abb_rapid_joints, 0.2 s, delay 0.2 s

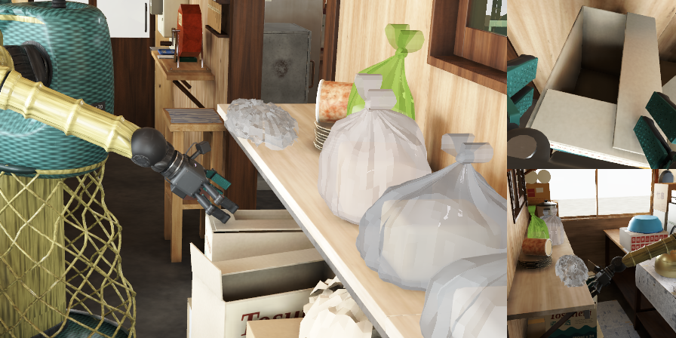R joints 116 57 48 100 137 19 -34, 864 -275 985, 53 61 -59, 68 -72 -14, 112. Torso joints 636. Camera 1876 -1754 1580, -52 81 -28, 84 55 4
MoveAbsJ [115.7,57.3,47.8,99.6,137.5,19.1,-33.7], vmax, fine, tool0;
g_MoveTo 111.9;
Set_torso [635.9];

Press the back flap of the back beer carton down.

MoveAbsJ [120.5,55.5,46.8,89.9,138.0,37.5,-37.8], vmax, fine, tool0;
